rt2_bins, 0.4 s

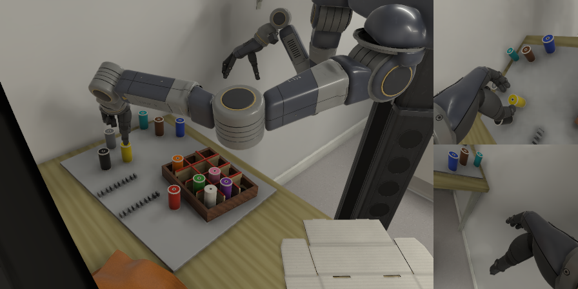R 325 -317 111, 0 0 -100, 100 0 0, 96, tips 15 -12 123, 21 106 124, 4 106 125, -13 107 122, -28 104 102. L 645 89 95, -1 0 -100, -29 96 0, 40, tips 15 -19 124, 24 -74 126, 7 -74 126, -9 -40 66, -21 -39 59. Base. Camera 384 872 627, 1 -82 -57, -100 -5 5

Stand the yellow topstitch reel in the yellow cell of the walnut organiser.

0 128 128 128 128 128 128 0 128 128 128 128 128 128 128 128 128 128 128 128 128 128 128 129 128 125 129 128 130 149 128 128 128 128 128 128 128 128 128 128 128 128 128 128 128 128 128 128
